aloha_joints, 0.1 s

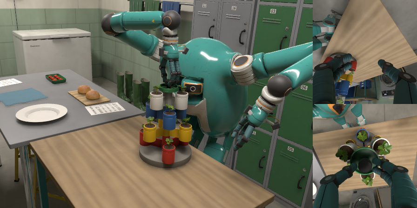R joints 135 41 -68 108 118 -95 30, 340 30 342, 0 0 -100, 35 94 0, 34, tips 0 -26 146, 12 25 147, -12 25 146. L joints 80 124 -70 124 -51 53 35, 379 365 201, 18 -40 -90, 91 42 0, 61, tips 0 40 146, 12 -39 147, -12 -39 147. Torso joints 410. Base. Camera 1285 720 675, -73 -58 -35, -63 78 3
[1.401, 2.157, -1.213, 2.164, -0.891, 0.929, 0.613, 0.49, 0.000, 0.040, 0.146, 0.012, -0.039, 0.147, -0.012, -0.039, 0.147, 2.352, 0.712, -1.193, 1.879, 2.064, -1.655, 0.532, 0.27, 0.000, -0.026, 0.146, 0.012, 0.025, 0.147, -0.012, 0.025, 0.146, 0.410, 0.000, 0.000, 0.000]

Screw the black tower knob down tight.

[1.402, 2.158, -1.212, 2.164, -0.890, 0.930, 0.613, 0.49, 0.000, 0.041, 0.146, 0.012, -0.039, 0.147, -0.012, -0.040, 0.147, 2.296, 0.685, -1.120, 1.874, 2.029, -1.718, 0.108, 0.27, 0.000, -0.027, 0.146, 0.012, 0.025, 0.147, -0.012, 0.025, 0.146, 0.410, 0.000, 0.000, 0.000]
